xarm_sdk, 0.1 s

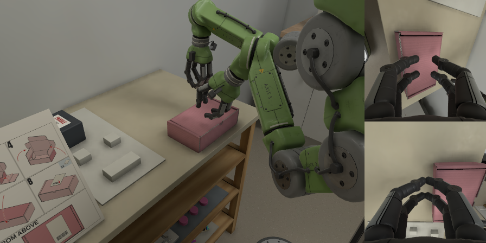R 585 -85 127, 2 0 -100, -100 -1 -2, 0, tips 18 -5 147, 18 7 147, -18 5 147, -18 -7 147. L 444 43 136, 53 1 -85, 85 1 53, 24, tips 18 20 147, 18 -20 146, -18 -19 147, -18 20 147. Base. Camera -2 667 603, 54 -62 -57, -75 -67 1
right.set_servo_cartesian([585.1, -85.3, 126.6, -178.7, -0.2, -89.2])
right.set_gripper_position(0)
right.move_thumb(18.1, -4.8, 146.9)
right.move_index(18.4, 7.2, 146.9)
right.move_middle(-18.4, 5.1, 146.6)
right.move_ring(-18.4, -7.2, 146.9)
left.set_servo_cartesian([443.9, 42.8, 135.7, 147.9, 0.1, 90.9])
left.set_gripper_position(160)
left.move_thumb(18.4, 20.0, 146.6)
left.move_index(18.4, -19.7, 146.4)
left.move_middle(-18.4, -19.4, 146.5)
left.move_ring(-18.4, 19.9, 146.6)
base.move(0.0, 0.0, 0.0)

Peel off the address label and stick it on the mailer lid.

right.set_servo_cartesian([584.4, -85.9, 126.7, -178.8, -0.2, -89.2])
right.move_thumb(18.1, -0.7, 145.3)
right.move_index(18.4, 0.8, 144.2)
right.move_middle(-18.4, -0.6, 144.0)
right.move_ring(-18.4, -1.7, 144.8)
left.set_servo_cartesian([444.3, 43.0, 135.3, 147.9, 0.1, 90.9])
left.move_thumb(18.4, 19.7, 146.9)
left.move_index(18.4, -20.1, 146.5)
left.move_middle(-18.4, -19.8, 146.6)
left.move_ring(-18.4, 19.8, 146.7)
base.move(0.0, -0.1, 0.0)
